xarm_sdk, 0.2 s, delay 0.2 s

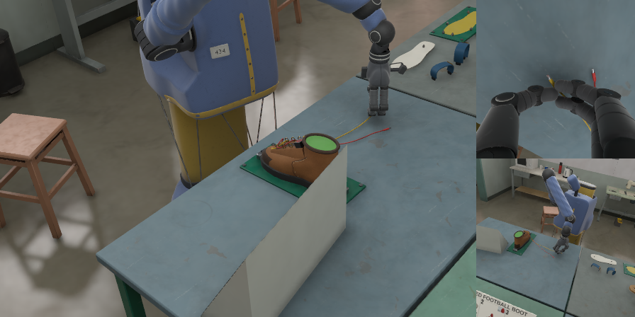R 642 232 824, 1 -5 -100, 86 -51 3, 0, tips 0 -7 158, 15 7 160, -15 10 159. Base. Camera 1942 -880 1911, -73 35 -59, 49 87 -9
arm.set_servo_cartesian([642.0, 231.6, 824.4, 178.2, 2.4, 59.5])
arm.set_gripper_position(0)
arm.move_thumb(0.0, -7.3, 158.2)
arm.move_index(15.2, 7.5, 160.1)
arm.move_middle(-15.2, 10.4, 159.0)
base.move(0.0, 0.0, 0.0)

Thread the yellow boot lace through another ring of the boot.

arm.set_servo_cartesian([641.6, 231.0, 837.3, 178.2, 2.5, 59.4])
arm.move_thumb(0.0, -5.4, 157.1)
arm.move_index(15.2, 4.5, 158.7)
arm.move_middle(-15.2, 10.1, 158.9)
